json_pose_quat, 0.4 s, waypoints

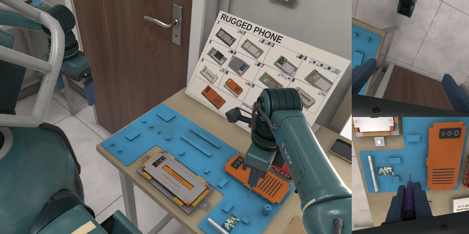R 431 -276 958, 0 -2 -100, 98 20 0, 14. L 305 232 982, 0 1 -100, -18 98 1, 110. Base. Camera 15 -401 1495, 55 49 -68, 68 -73 3
{"right": {"position": [0.431, -0.276, 0.958], "rotation": [0.005, 0.632, 0.775, -0.006], "gripper": 0.014}, "left": {"position": [0.305, 0.232, 0.982], "rotation": [0.001, -0.092, 0.996, 0.005], "gripper": 0.110}, "base": [0.000, 0.000, 0.000]}

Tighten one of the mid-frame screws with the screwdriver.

{"right": {"position": [0.406, -0.203, 0.958], "rotation": [0.001, 0.514, 0.858, 0.001], "gripper": 0.000}, "left": {"position": [0.305, 0.231, 0.982]}}
